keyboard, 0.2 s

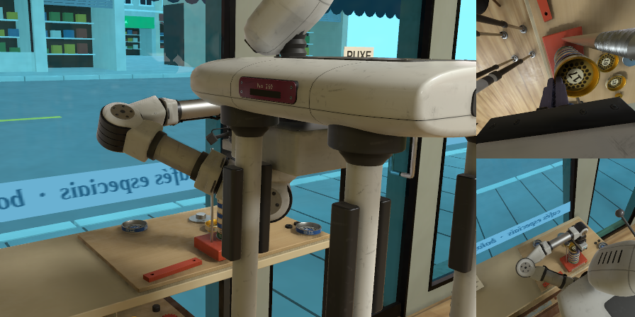R 9 366 1353, 0 100 -1, -58 0 81, 3. Base. Camera 583, 0 21 98, 100 -1 0

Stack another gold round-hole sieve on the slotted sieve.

> a1 f6 x3
